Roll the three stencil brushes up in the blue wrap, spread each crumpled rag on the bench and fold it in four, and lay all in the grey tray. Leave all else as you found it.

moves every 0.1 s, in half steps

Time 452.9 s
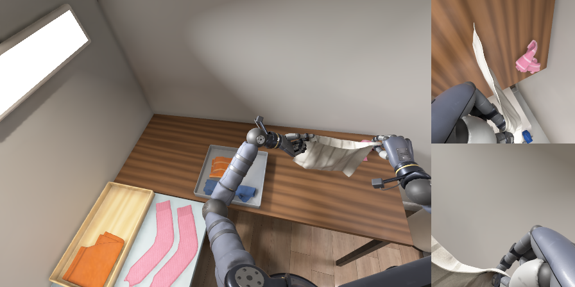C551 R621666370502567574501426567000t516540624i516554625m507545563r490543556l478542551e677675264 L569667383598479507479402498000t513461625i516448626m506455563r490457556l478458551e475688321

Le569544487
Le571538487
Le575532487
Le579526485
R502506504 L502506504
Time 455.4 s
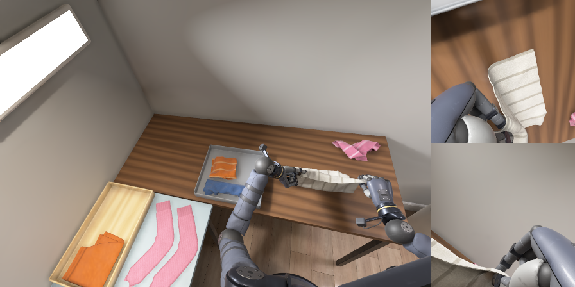C551 R618707353502569573502427569000t516540624i516554625m507545563r490543556l478542551e673692243 L564708366597518514518402503000t513460625i516448626m506455563r490457556l478458551e485711300

R491538466 L493536466497498514500
R491538466498500500500 L491534466497496514500
R491538466 L491534464498496512500
R491536466e497504476 L491534464500498512500t506468484
R489534464 L491532464500498512500
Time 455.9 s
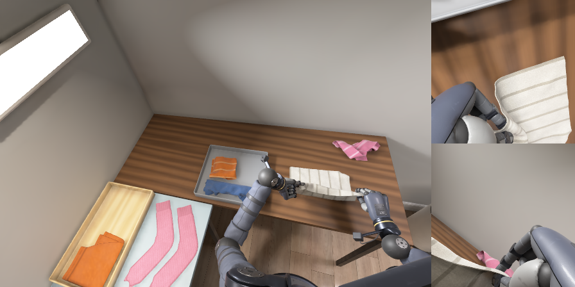C551 R615717344502569572502428569000t516540624i516554625m507545563r490543556l478542551e672695235 L562717357594529516529404505000t513460625i517448626m506455563r490457556l478458551e481715293

R491532464 L493530464498496512500
R491530462498500500500 L491530462498496512500
R489530462 L492528460498494512500
R490530460498500500500 L490528458498494512500
R490528460 L490526458498494512500
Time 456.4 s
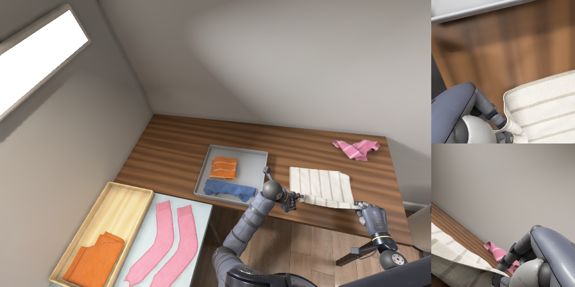C551 R613726333502570571502429570000t516540624i516554625m507545563r490543556l478542551e670696227 L559726347590540519539408508000t513460625i517448626m506455563r490457556l478458551e478717286

R490526458498500500500 L492524458498494512500
R489522464 L493520464498496510500
R493518472e500498488 L493516472498498508500
R495510484 L497510482498498504500
R498504494
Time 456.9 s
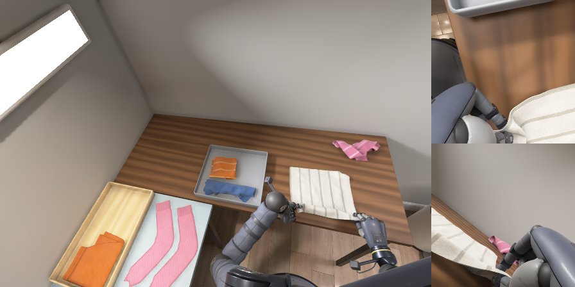C551 R611731325502570571502429570000t516540624i516554625m507545563r490543556l478542551e670696222 L557731338586547522545412512000t513460625i517448626m506455563r490457556l478458551e477719280

hold
hold
R490514460 L487510465500498502500
R481524425 L478520437500496504500e466502449
R484516437 L482516447
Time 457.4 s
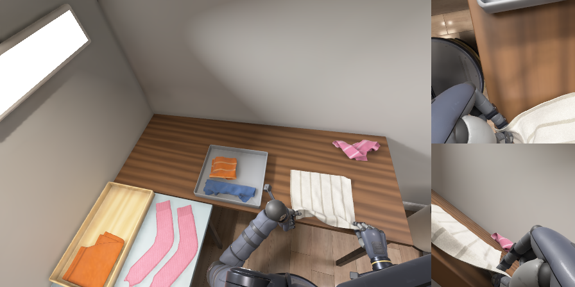C551 R609734315502571571502429571000t516540624i516554625m507545563r490543556l478542551e670696217 L555734330584549523547413513000t513460625i517448626m506455563r490457556l478458551e473719274

hold
L500502502
hold
hold
hold
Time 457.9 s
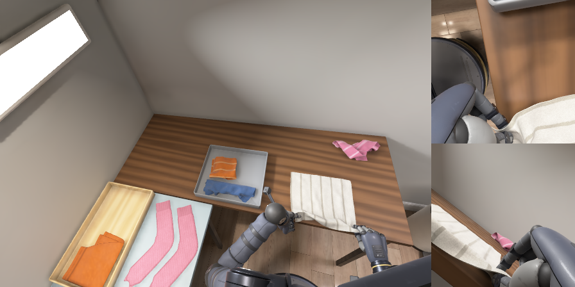C551 R608734314502571571502429571000t516540624i516554625m507545563r490543556l478542551e669695216 L554734329584548523547413513000t513460625i517448626m506455563r490457556l478458551e472719273

R498498498 L500498498
R500500498 L500500498
hold
hold
hold
